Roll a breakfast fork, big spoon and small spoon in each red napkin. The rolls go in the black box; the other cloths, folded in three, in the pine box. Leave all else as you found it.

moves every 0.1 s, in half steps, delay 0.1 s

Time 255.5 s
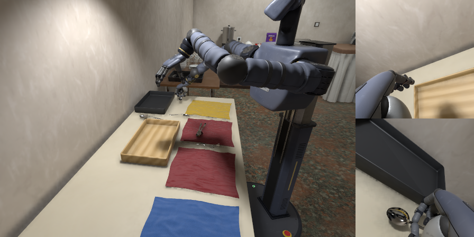C527 R503644640500600500404500528000t517537606i520551607m506545564r490542558l478541553e591548631 L491569488500600500598500519096t515512623i521394624m504394625r487393622l472396602e543538418

hold
hold
R502496496
R507494491
R510490485
R511486479t501504498
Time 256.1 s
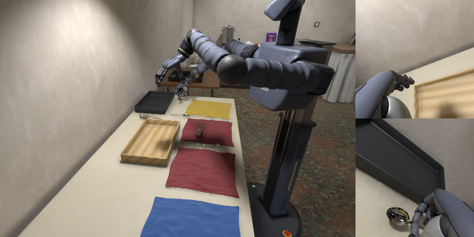C527 R504643639500600500404500528000t517537606i520551607m506545564r490542558l478541553e591547631 L491569488500600500598500519096t515512623i521394624m504394625r487393622l472396602e543538418

R514484473
R514486466499500498500
R514492454498500497500
R513494443498500497500
R513498436498500497500
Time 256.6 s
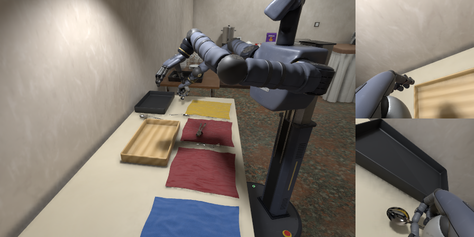C527 R507640629501600499404501528000t517538606i520551607m506545564r490542558l478541553e595545631 L491569488500600500598500519096t515512623i521394624m504394625r487393622l472396602e543538418

R514498433495500496500
R513500432495502496500
R513498432495502496500
R513498432497500495500e496514500
R513498432497500495500
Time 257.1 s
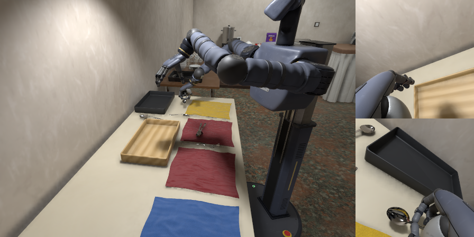C527 R511639612505600496404506529000t517538606i520551607m506545564r490542558l478541553e595545631 L491569488500600500598500519096t515512623i521394624m504394625r487393622l472396602e543538418

R513498432495500496500
R514500433495500496500
R513500432497500495500
R513498432497502495500
R513498432
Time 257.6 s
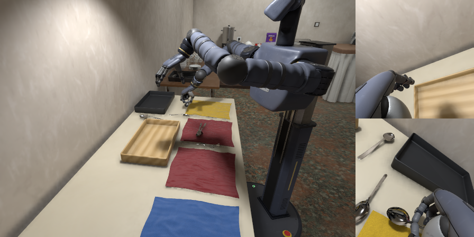C527 R514639594509599493405510529000t517538606i520551607m506545564r490542558l478541553e592548631 L491569488500600500598500519096t515512623i521394624m504394625r487393622l472396602e543538418

R514498433496500498500
R513498432495500496500
R513498432497500495500
R513500432497500495500
R514500433497502495500
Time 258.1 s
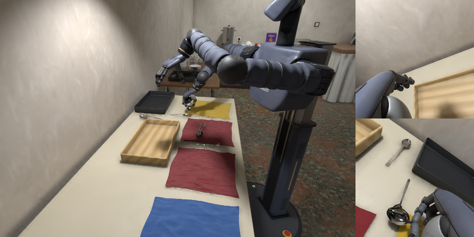C527 R518638575512599490405514529000t517538606i520551607m506545564r490542558l478541553e584552630 L491569488500600500598500519096t515512623i521394624m504394625r487393622l472396602e543538418

R514500433497502495500
R513498432495500496500
R513498432495500496500e448518480
R513498432
R513498432498500497500
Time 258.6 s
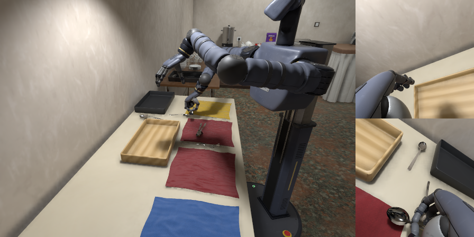C527 R521638557516598486406519529000t517538606i520551607m506545564r490542558l478541553e572558626 L491569488500600500598500519096t515512623i521394624m504394625r487393622l472396602e543538418

R515500432497502495500
R513498432495502496500
R511498433495500496500
R511500437498500497500
R512500442498500497500e449522458
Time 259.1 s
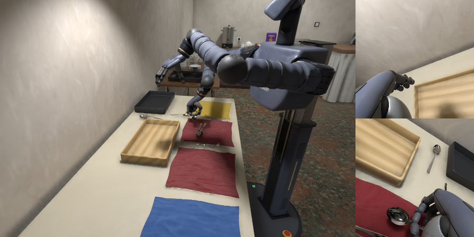C527 R525638539519597483407523529000t517538606i520551607m506545564r490542558l478541553e558565618 L491569488500600500598500519096t515512623i521394624m504394625r487393622l472396602e543538418

R512500446e454520458
R510500450e457518460
R509502453
R508502455
R510502454
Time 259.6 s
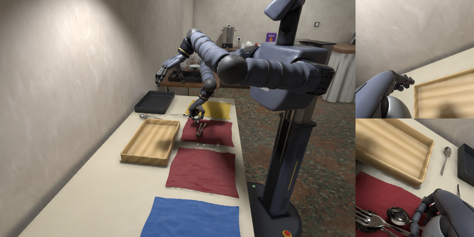C527 R527638526520596483408524529000t517538606i520551607m506545564r490542558l478541553e546571607 L491569488500600500598500519096t515512623i521394624m504394625r487393622l472396602e543538418

R510502454
R509502457
R509502460
R505500469
R504500479
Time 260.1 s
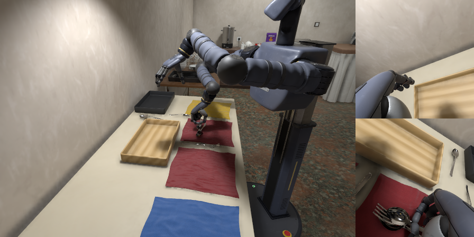C527 R530639514520596483408524529000t517538606i520551607m506545564r490542558l478541553e538577596 L491569488500600500598500519096t515512623i521394624m504394625r487393622l472396602e543538418

hold
hold
hold
R500502500
R500506500501500502500
R500510500
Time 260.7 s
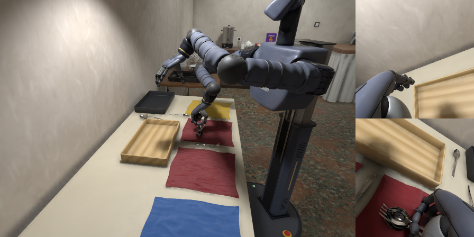C527 R530639513520596483408524529000t517538606i520551607m506545564r490542558l478541553e537578594 L491569488500600500598500519096t515512623i521394624m504394625r487393622l472396602e543538418

R502514499501500502500
R500516500501500502500
R500518500504500502500
R500516500e495502491
R500516500501500502500
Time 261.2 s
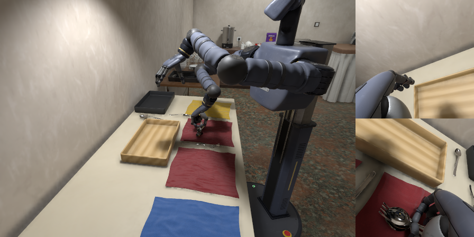C527 R530643513518597484407522530000t517538606i520551607m506545564r490542558l478541553e537580593 L491569488500600500598500519096t515512623i521394624m504394625r487393622l472396602e543538418

R499510498501500502500
R500508500
hold
hold
hold
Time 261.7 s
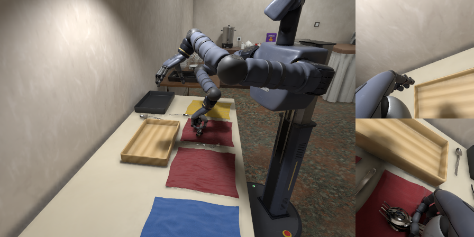C527 R530646513517597485407521530000t517538606i520551607m506545564r490542558l478541553e537581592 L491569488500600500598500519096t515512623i521394624m504394625r487393622l472396602e543538418

Rt501502499i500499500
Rt500501500i500499500
Rt500498500i500502500
Rt500497500i500503500
Rt500495500i500505500
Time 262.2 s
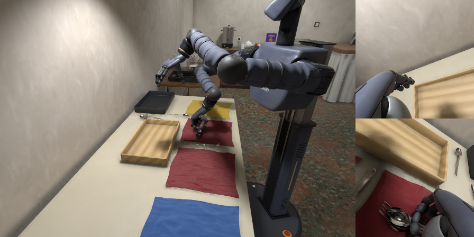C527 R530646513517597485407521530000t517537606i520552607m506545564r490542558l478541553e537581592 L491569488500600500598500519096t515512623i521394624m504394625r487393622l472396602e543538418

Rt500492501i499510500m500499502r500500502l500500502
Rt500495501m500499505r500498503l500499504
Rt500498500i498506500m500499507r500499506
Rm500500506l500500503
Ri499501500m500500505r500500504l500500502
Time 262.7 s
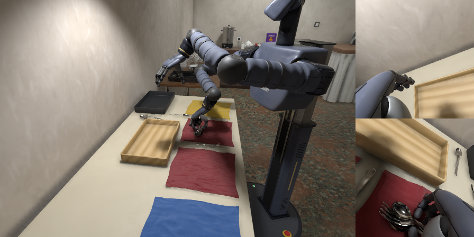C527 R530646513517597485407521530008t517530607i518563607m506543570r490540562l478540556e537581592 L491569488500600500598500519096t515512623i521394624m504394625r487393622l472396602e543538418

Rm500500502
Rm500500502r500500502l501500501
Rl501500501
hold
Rl500499501
R500498500
R500496500
R500490500
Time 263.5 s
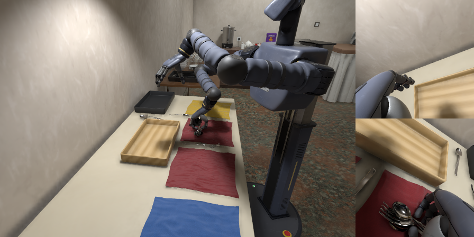C527 R530645513517597485407521530008t517530606i518564608m506543574r490540566l478539559e537581592 L491569488500600500598500519096t515512623i521394624m504394625r487393622l472396602e543538418

R498482501
R498478501
R499478503
R499482503
R498488501
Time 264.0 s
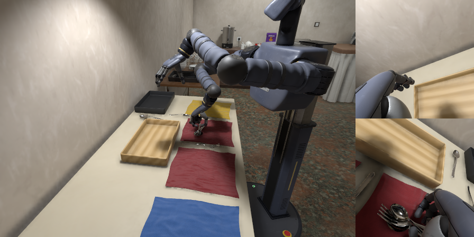C527 R530641513517597485407521530008t517530606i518564608m506543574r490540566l478539559e536579592 L491569488500600500598500519096t515512623i521394624m504394625r487393622l472396602e543538418

R498492501
R500496500
hold
hold
Lm500501500
Li498500500m500515500r500508501l500501501
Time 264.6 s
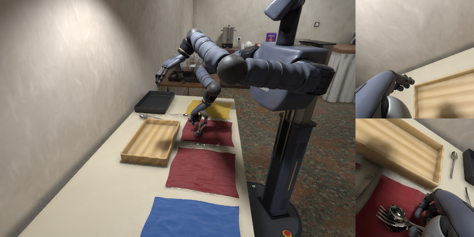C527 R529639513517597485407521530008t517530606i518564608m506543574r490540566l478539559e536578593 L491569488500600500598500519096t515512623i521394624m504394625r487393622l472396602e543538418

Li496500500m500547485r500538496l502520507
Li495500500m501555465r502563471l505552499
R500500500 Lm502542453r502554450l507563471
Li498500500m502518464r502527451l505542452
Lr501505473
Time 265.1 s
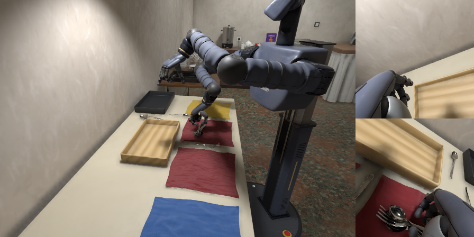C527 R529639513517597485407521530008t517530606i518564608m506543574r490540566l478539559e536578593 L491569488500600500598500519072t515512623i516396624m505454585r489459584l478458590e543538418

Ll500500484
Lr500499497l501500498
R498496504501498502500 L502502499500502500500t500492501i500508501l501499497
R490492511501494502500 L505504497500508500500t500488501i500511501r500500499
R478482522502488503500 L511510491500516500500t500487501i500512501
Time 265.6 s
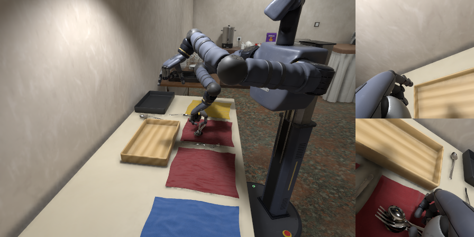C527 R529639514517598486406520529008t517530606i518564608m506543574r490540566l478539559e536578593 L491569488500600500598500518065t515508624i516400625m506457575r490459566l479461561e543538418

R465472535503482505500 L515516486500524500500t500489497i499513491
R456466543504476507500 L519522481500532500500t500489491i500514486
R449464547504472507500e532448553 L521522480500536500500t501487483i501512484
R447470544504470507500 L521524480500536500500t500491485i501510490
R448482538501468506500 L521524480500536500500t500489491i501510496
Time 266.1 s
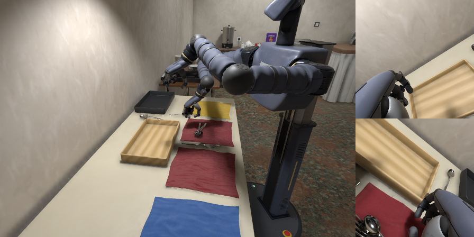C527 R518631524514599492402515510008t517530606i518564608m506543574r490540566l478539559e542568604 L496574484500600500600500492033t517487613i516422610m506457575r490460566l479461560e546543408

R450492533500468504500 L521524480500536500500t500489497i501510499
R449496531500468504500 L522522482500536500500t501490499i501508500
R448498529500468504500 L522524482502536499500t502491499i501505500
R449500528498466504500 L521524480502536499500i500504500e523518461
R448500527498466504500 L521524480500536500500t500499500i500502499
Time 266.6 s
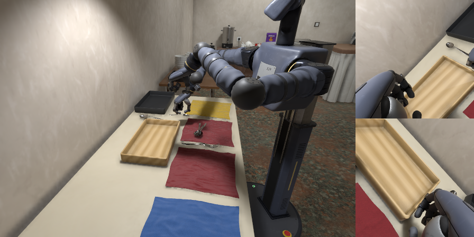C527 R504630533512599497403511481008t517530606i518564608m506543574r490540566l478539559e550562613 L501580479500600500592500460012t517473606i518434608m506457575r490460566l479461560e551550396

R449500528498468504500 L521524480500536500500t499499498i501509496m500500498r500500498l500500498
R449500528500468504500 L521530485500536500500t500499500i500501500m500500499r500500499l500501500
R449500528500466504500 L523536491500536500500t500497499i500504499l500501500
R448500527499466505500 L524542497502536499500t501490497i501507497m500500498r500499498l500500498
R449500528498468504500 L526548501502536499500t500500501i500498501m500500501r500500501l500500501
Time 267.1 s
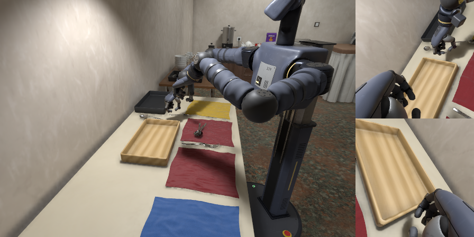C527 R490630540510600499413508452008t517530606i518564608m506543574r490540566l478539559e553559616 L507589475499600500573501432006t517469606i518439606m506457573r490460565l479462559e557556388

R451500527499468503500 L528552504502536499500r500500501
R451500527500466504500 L527554507500536500500t500505502
R449500528499466505500e483500487 L527554507501536502500
R449500528499466505500e478500483 L527554507503536501500
R449498528500466504500 L529554506502536499500
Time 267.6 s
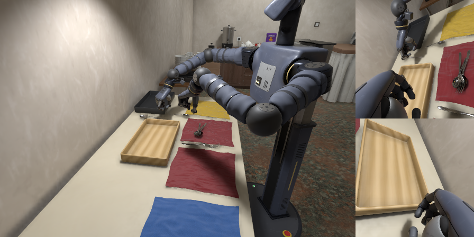C527 R477630548506600500430504428008t517530606i518564608m506543574r490540566l478539559e550559614 L514602477499600501547502412008t518470606i518437608m506457574r490460566l478461560e561566385

R451500527499466503500 L526554505500536500500
R451500527499466503500 L526554505500536500500
R448500527500466504500 L526554505502536499500
R448500527499466505500 L527554507503536501500
R449500528499466505500 L527554507501536502500e502524508
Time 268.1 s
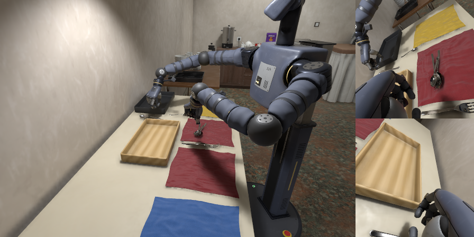C527 R463630555503600501455502411008t517530606i518564608m506543574r490540566l478539559e542563606 L521617478500600502515502401008t518470606i518437608m506457574r490460566l478461560e563574385

R453504526500470504500 L527554507501536502500e500522512
R456508524500474504500 L526552505500534500500
R465516519499480503500 L521552504502528499500
R472526512501488502500 L515550502500520500500
R481532507 L508546502500510500500
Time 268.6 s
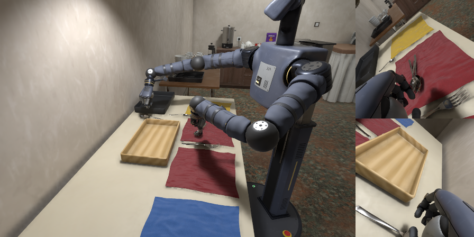C527 R452632561500600499478499403008t517530606i518564608m506543574r490540566l478539559e531567590 L528631480501600504486504401008t518470606i518437608m506457574r490460566l478461560e564581388

R487534506 L503542501500504500500
R489530504 L502536499
R492520502500500500500e473508416 L500526500
R497510499e478504429 L500514500
Re489502467
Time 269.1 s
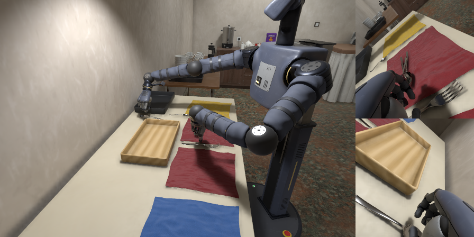C527 R449639562500600499479499402008t517530606i518564608m506543574r490540566l478539559e524571572 L528640480501600503483503402008t518470606i518437608m506457574r490460566l478461560e565586390

hold
hold
L500500500
hold
hold
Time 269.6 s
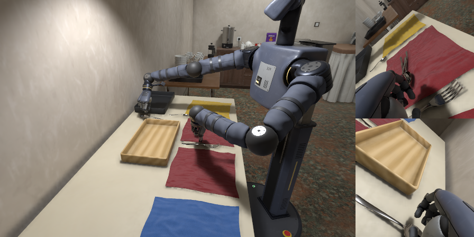C527 R449640562500600500479500402008t517530606i518564608m506543574r490540566l478539559e523572567 L529641480501600503483503402008t518470606i518437608m506457574r490460566l478461560e565587390

hold
hold
hold
R500500500
hold
Re503502512
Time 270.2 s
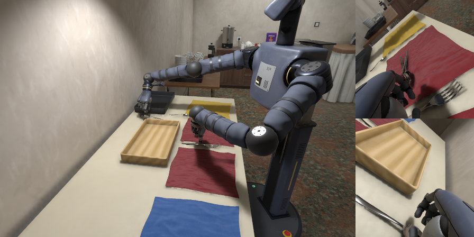C527 R448640562500600500479500402008t517530606i518564608m506543574r490540566l478539559e523572567 L529641480501600503483503402008t518470606i518437608m506457574r490460566l478461560e565587390

R498500501
Re498504501 Le496500498
Re495504480
hold
Re496500489
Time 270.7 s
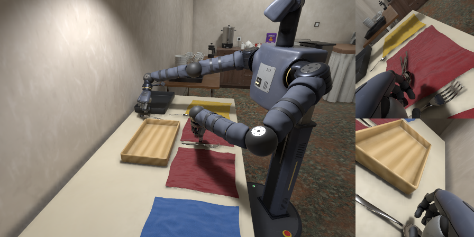C527 R448640562500600500478500402008t517530606i518564608m506543574r490540566l478539559e523572567 L529641480501600503483503402008t518470606i518437608m506457574r490460566l478461560e565587390

hold
Re497504499
Re498504501
R500500500e498504501 Le502504499
Re498502501
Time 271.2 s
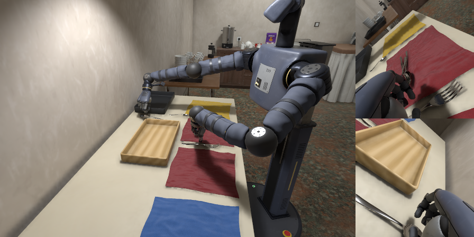C527 R448640562500600500479500402008t517530606i518564608m506543574r490540566l478539559e522573566 L529641480501600503483503402008t518470606i518437608m506457574r490460566l478461560e565587390

R500500500e498502501 Le499504498
Re497500502
hold
hold
hold
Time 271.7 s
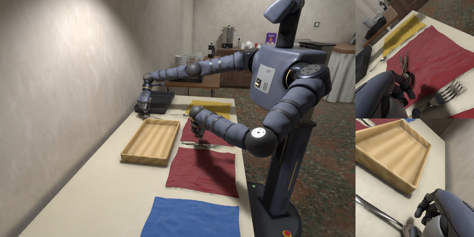C527 R448640562500600500479500402008t517530606i518564608m506543574r490540566l478539559e522573566 L529641480501600503483503402008t518470606i518437608m506457574r490460566l478461560e565588390

R500500500e506502534
R502500499e515504563
R507500500e518504564
Re514502543 L500498504
R506500499
